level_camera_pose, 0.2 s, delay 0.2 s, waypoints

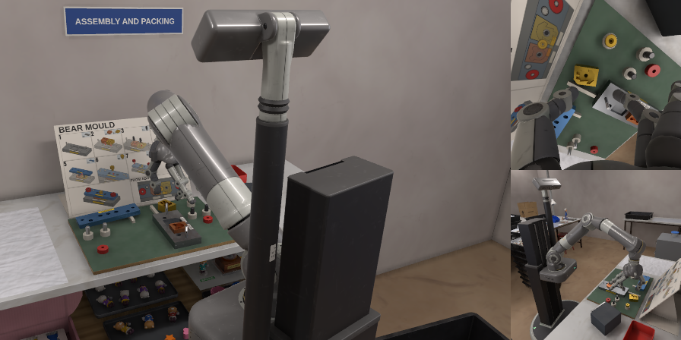R -238 721 1535, 3 100 -2, 85 -4 -52, 61, tips 0 -43 176, 30 124 157, 0 41 178, -30 122 159. Base. Camera 812, 2 38 92, 100 -6 0
R441680634503600498585496448061t500500500i500500500m500500500r500500500 B500500500

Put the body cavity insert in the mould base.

R439684638502600498580497439061r500503497
